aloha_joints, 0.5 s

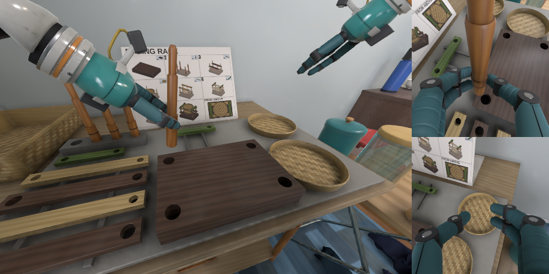R joints 27 79 -8 104 80 -63 94, 521 -406 217, 60 22 -77, 35 -94 0, 29, tips 0 -24 146, 12 23 147, -12 23 147. L joints 46 29 -32 109 -120 76 -103, 460 -22 138, 24 -65 -72, -95 -32 -3, 17, tips 0 16 145, 12 -17 146, -12 -18 146. Torso joints 487. Base. Head -16 33. Camera 194 -24 264, 81 -23 -55, -27 -96 0
[0.808, 0.499, -0.552, 1.897, -2.093, 1.321, -1.797, 0.13, 0.000, 0.016, 0.145, 0.012, -0.017, 0.146, -0.012, -0.018, 0.146, 0.469, 1.382, -0.145, 1.820, 1.404, -1.095, 1.643, 0.23, 0.000, -0.024, 0.146, 0.012, 0.023, 0.147, -0.012, 0.023, 0.147, 0.487, 0.000, 0.000, 0.000, -0.272, 0.579]

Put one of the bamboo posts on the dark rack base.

[1.032, 0.242, -0.708, 1.638, -2.128, 1.352, -1.803, 0.02, 0.000, 0.001, 0.139, 0.012, -0.006, 0.142, -0.012, -0.006, 0.142, 0.467, 1.382, -0.142, 1.821, 1.405, -1.094, 1.642, 0.24, 0.000, -0.024, 0.146, 0.012, 0.023, 0.147, -0.012, 0.023, 0.147, 0.487, 0.000, 0.000, 0.000, -0.272, 0.579]
